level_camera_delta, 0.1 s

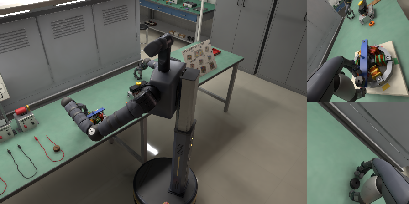R -130 1197 2027, 1 100 0, -73 0 68, 40, tips 15 19 124, 23 75 125, 6 74 125, -10 41 66, -21 39 59. L -482 1112 1343, 0 100 1, -30 1 -95, 35, tips 15 -22 125, 24 -72 125, 6 -72 125, -10 -40 66, -21 -39 60. Base. Camera 1997, 0 59 81, 100 -1 0

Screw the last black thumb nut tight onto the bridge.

R500501500500500500495t500503500i500496500m500497500r500500500l500500499 L500494500500500500501t500500500i500500500m500499500r500500499l500500500 B500500500
